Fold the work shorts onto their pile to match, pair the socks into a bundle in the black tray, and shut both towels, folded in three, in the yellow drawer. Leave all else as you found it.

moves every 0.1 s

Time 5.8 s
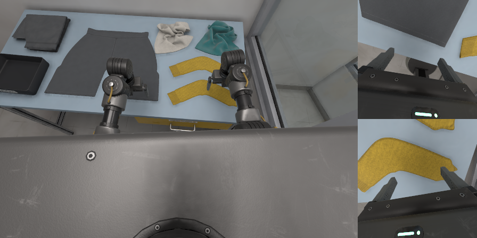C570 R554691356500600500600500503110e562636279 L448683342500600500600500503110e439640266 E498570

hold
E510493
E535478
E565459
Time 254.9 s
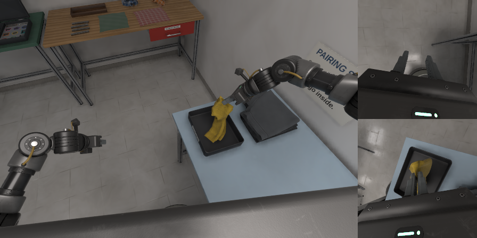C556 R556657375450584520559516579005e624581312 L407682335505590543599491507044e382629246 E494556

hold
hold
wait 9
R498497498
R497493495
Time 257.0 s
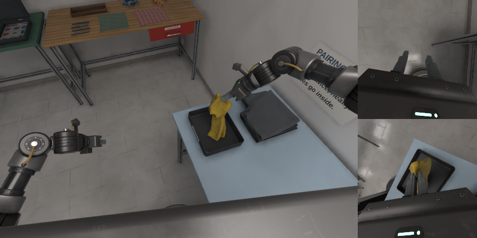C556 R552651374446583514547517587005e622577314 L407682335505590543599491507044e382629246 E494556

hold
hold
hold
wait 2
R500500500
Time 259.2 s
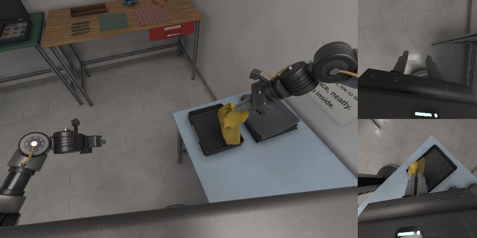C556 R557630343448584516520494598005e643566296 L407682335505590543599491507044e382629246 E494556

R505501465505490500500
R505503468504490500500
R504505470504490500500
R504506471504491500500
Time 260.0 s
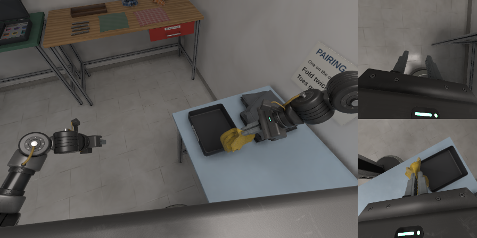C556 R560637322445583511497485599005e650567283 L407682335505590543599491507044e381629247 E494556

R500519498500499500500
R500511500
R500504499
hold
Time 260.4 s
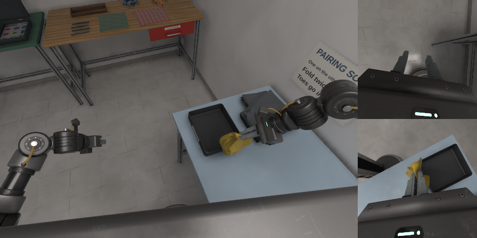C556 R560642321445583510497486599005e649569283 L407682335505590543599491507044e381629246 E494556

hold
hold
hold
hold
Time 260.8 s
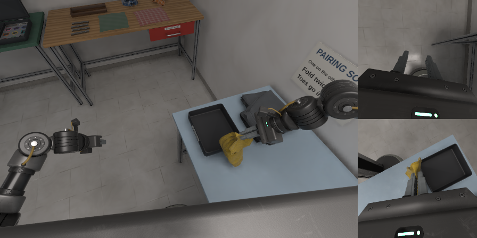C556 R560642321445583510497486599005e649568283 L407682335505590543599491507044e381629246 E494556

hold
hold
hold
hold
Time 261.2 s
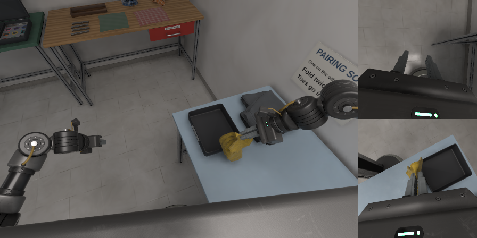C556 R560642321445583510497485599005e649568283 L407682335505590543599491507044e381629246 E494556

hold
hold
hold
hold
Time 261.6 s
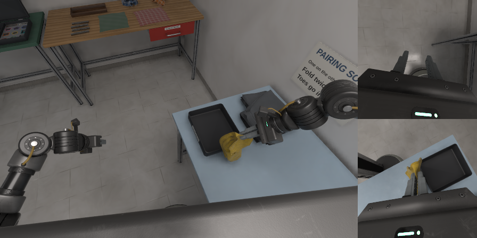C556 R560642321445583510497485599005e649568283 L407682335505590543599491507044e381629246 E494556

hold
hold
hold
hold
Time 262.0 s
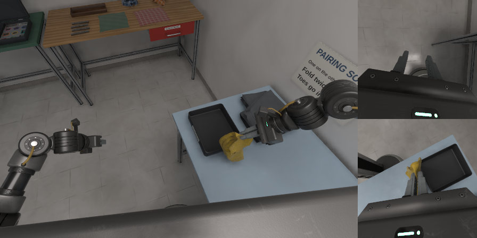C556 R560642321445583510497485599005e649568283 L407682335505590543599491507044e381629246 E494556

hold
hold
hold
hold
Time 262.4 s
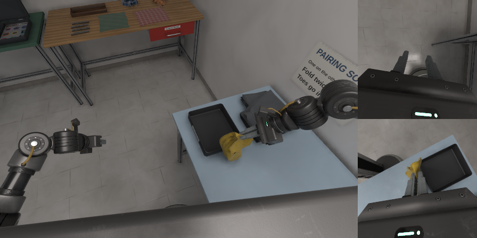C556 R560642321445583510497485599005e649568283 L407682335505590543599491507044e381629246 E494556

hold
hold
hold
hold
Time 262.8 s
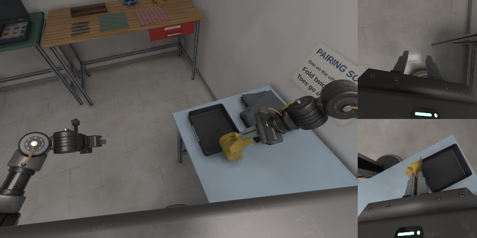C556 R560642321445583510497485599005e649568283 L407682335505590543599491507044e381629246 E494556

R500500501
R497500505500499500500
R494500511500498500500
R493501514500497500500
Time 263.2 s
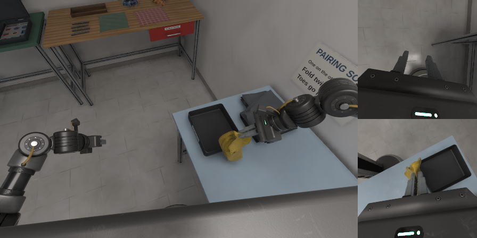C556 R559642323444583510496485599005e648569285 L407682335505590543599492507044e381629247 E494556

R493502515500497500500
R492502515
R493502515501498500500
R493501516501498500500
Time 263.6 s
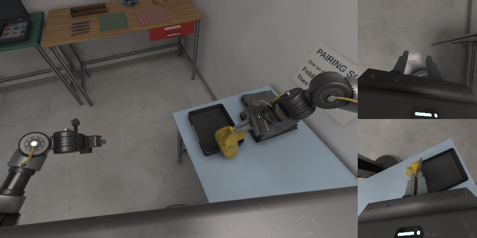C556 R556643329444583508492485599005e645571291 L407682335505590543599491507044e381629246 E494556

R493501517500498500500
R492502519500498500500
R491503520500497500500
R491503520
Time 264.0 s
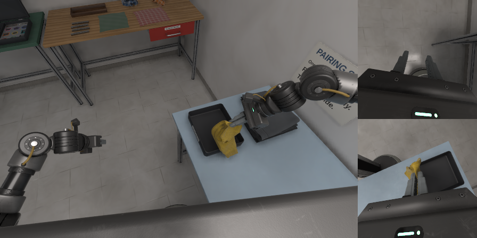C556 R553644337444582506489485598005e640573297 L407682335505590543599492507044e381629246 E494556

R492504520500498499500
R492505521501498500500
R492507521501497500500
R493512519
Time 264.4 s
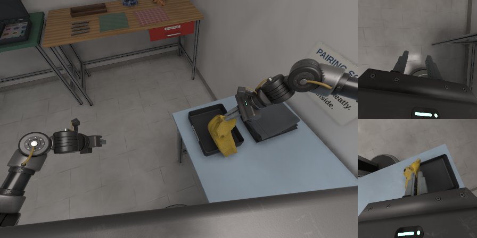C556 R550646345444582505486485598005e635575303 L407682335505590543599492507044e382629246 E494556

R494517516500498499500
R495521514
R496522512500498499500
R497524510e486506511
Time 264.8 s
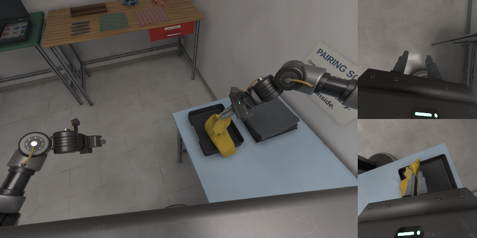C556 R547654351444583503483485598005e629578308 L407682335505590543599491507044e382629246 E494556

R497524509499499499500e485507511
R498523510500499498500
R497523509499499498500
R496521510500499498500
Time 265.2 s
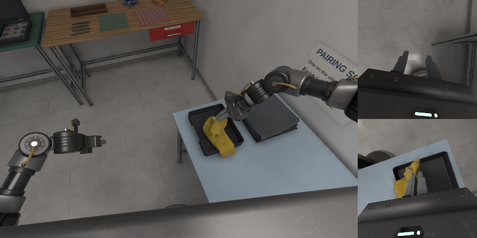C556 R546664355446584501481487597005e623582312 L407682335505590543599491507044e382629246 E494556

R496519511500499498500
R496517513500499498500
R496515514
R495513515500499498500
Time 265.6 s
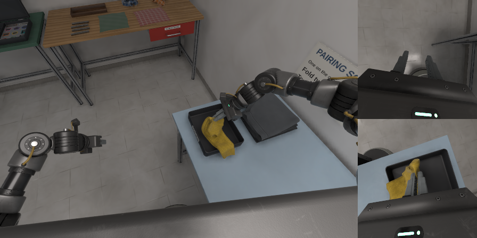C556 R544671360447585500480488597005e615585316 L407682335505590543599492507044e382629246 E494556

R496512515500500497500
R495510515500500497500
R496509515500500498500
R496508515500499498500
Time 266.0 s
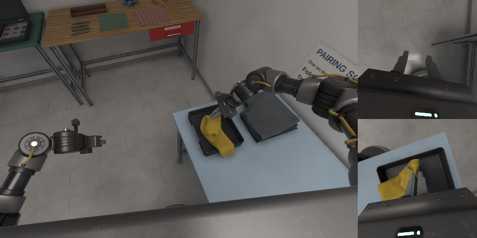C556 R543676367450587499479489597005e607587320 L407682335505590543599491507044e382629246 E494556

R497507514500499497500
R496506514
R496506513500500497500
R498504508
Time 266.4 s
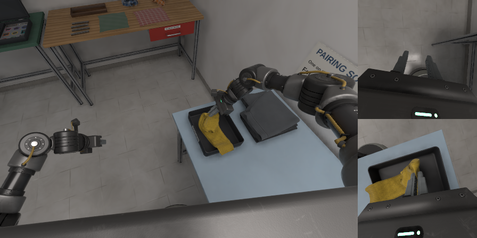C556 R541679372453588498478490597005e598587324 L407682335505590543599492507044e382629246 E494556

hold
hold
hold
hold
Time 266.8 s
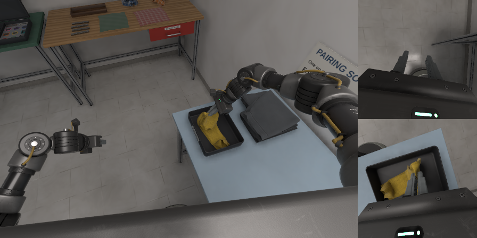C556 R541679373454589499478490597005e597587325 L407682335505590543599491507044e381629246 E494556

hold
R500501500
hold
hold
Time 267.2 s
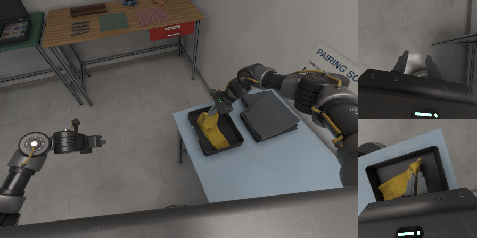C556 R541679373454589499478490597005e597587325 L407683335505590543599491507044e382629246 E494556

hold
hold
hold
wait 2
R499501505500499501500
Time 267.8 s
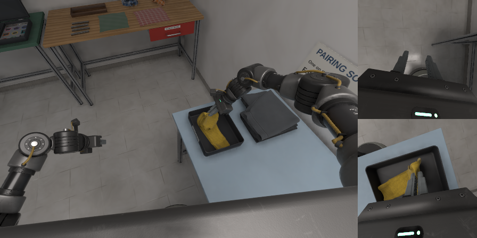C556 R541679373454589499478490597005e597587325 L407682335505590543599491507044e382629246 E494556

R497502511500498501500
R495502516
R495502518501499500500
R495503520502499500500
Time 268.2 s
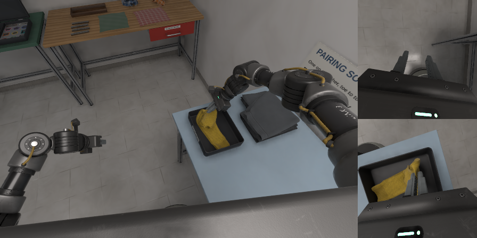C556 R540680380453588498476489597005e588587327 L407683335505590543599491507044e382629246 E494556

R495503521503499501500
R495503521503499501500
R496503520504499501500
R495502518504500501500
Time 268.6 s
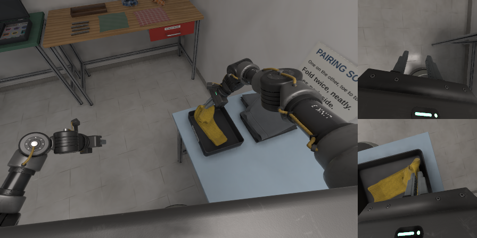C556 R538681387452587500475486596005e573589330 L407682335505590543599492507044e381629246 E494556

R497502515504500501500
R500500504503500500500
R505499492
R508497484501500499500
